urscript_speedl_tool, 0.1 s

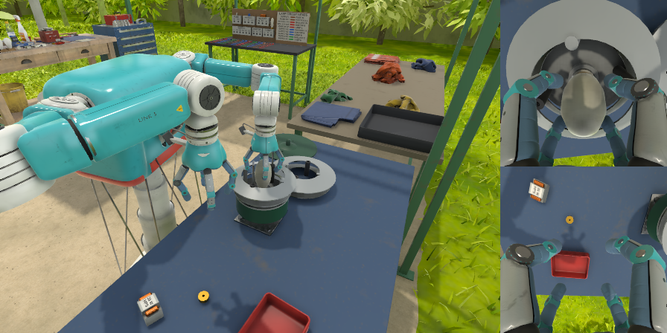R -86 367 468, 0 100 -1, 96 0 27, 69, tips 0 -41 123, 41 0 123, 0 41 123, -41 0 123. L 46 481 734, 0 100 0, -7 0 100, 65, tips 0 39 123, 39 0 123, 0 -39 123, -39 0 123. Base. Camera 679, 1 54 84, 100 -1 0

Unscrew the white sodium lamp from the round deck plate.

speedl(in_tool([0.000, 0.000, 0.000, 0.00, 0.00, 0.00]), a=5) # right
rq_move(114) # right
set_thumb([0.000, 0.000, 0.000]) # right
set_index([0.000, 0.000, 0.000]) # right
set_middle([0.000, 0.000, 0.000]) # right
set_ring([0.000, 0.000, 0.000]) # right
speedl(in_tool([0.001, -0.002, 0.028, 0.00, 0.00, 0.00]), a=5) # left
rq_move(123) # left
set_thumb([0.000, 0.000, 0.000]) # left
set_index([0.000, 0.000, 0.000]) # left
set_middle([0.000, 0.000, 0.000]) # left
set_ring([0.000, 0.000, 0.000]) # left
set_base([0.000, 0.000, 0.00])
